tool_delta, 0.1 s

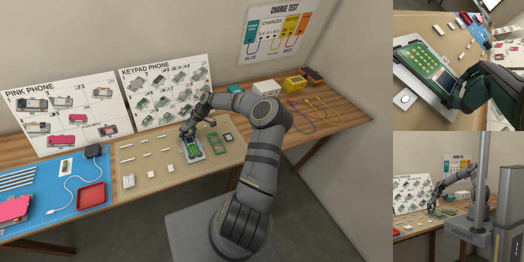R -42 674 502, 0 100 0, -94 0 -34, 4, tips 15 27 90, 15 50 92, 6 37 56. Base. Camera 692, 0 78 62, 100 0 0

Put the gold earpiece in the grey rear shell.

R500500500500500500501t500499500i500501500m500500500
